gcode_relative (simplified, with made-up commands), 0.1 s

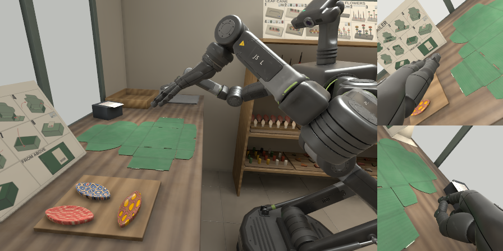R 730 -282 863, 26 15 -95, 83 48 30, 0, tips 33 78 94, 29 107 124, 6 40 64, -10 38 59, -22 37 55. L 540 278 1000, -4 -5 -100, -100 4 4, 28, tips 55 -104 74, 26 -141 100, 5 -153 102, -18 -145 98, -39 -120 88. Base. Camera 506 849 1167, 6 -93 -35, -100 -8 4

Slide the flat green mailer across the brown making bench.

T1 G91 G1 X-0.1 Y-0.3 Z0.1
T2 G91 G1 X15.9 Y-5.6 Z-13.4 A-0.9 B0.5 C-0.6 S28.4
